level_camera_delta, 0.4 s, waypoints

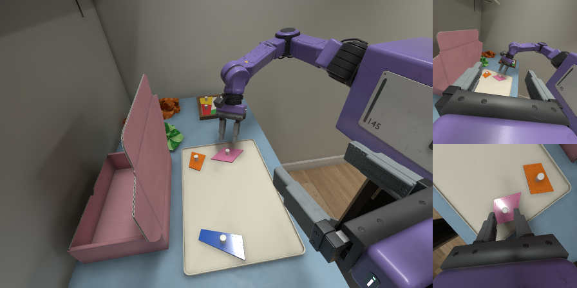R 18 440 551, -13 93 -35, -93 0 36, 38. L 115 182 162, -31 7 95, 95 -5 32, 94. Base. Camera 516, -4 65 76, 100 6 0

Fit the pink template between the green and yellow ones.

R497546485500497500500 L500500500 B500500500
